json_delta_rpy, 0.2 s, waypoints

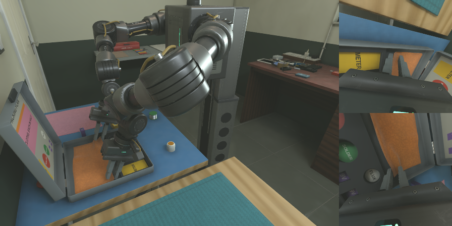R 507 154 829, 37 31 -88, 91 10 41, 16. L 459 376 825, 41 9 -91, 89 19 42, 16. Base. Camera 399 891 1329, -23 -84 -49, -96 26 0

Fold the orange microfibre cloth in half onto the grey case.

{"right": {"position": {"x": -16.0, "y": -3.5, "z": 31.0}, "rotation": {"roll": -0.4, "pitch": 2.2, "yaw": 0.5}}, "left": {"position": {"x": -15.5, "y": -5.6, "z": 31.9}, "rotation": {"roll": -0.9, "pitch": 2.3, "yaw": 0.0}}}
